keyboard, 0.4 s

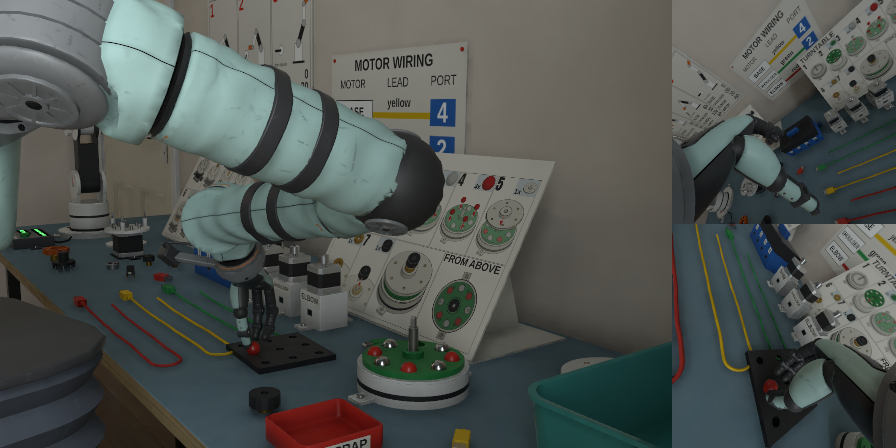R -111 306 953, 0 100 -1, 40 0 92, 22, tips 13 22 105, 20 56 106, 5 57 105. L -338 -26 1176, 0 100 -1, -64 -1 -77, 81, tips 13 10 103, 18 -89 104, 3 -90 105. Base. Camera 339, 0 16 99, 100 0 0

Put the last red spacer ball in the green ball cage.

R> f9 s1 x10 index 0 -8 0 middle 0 -8 0
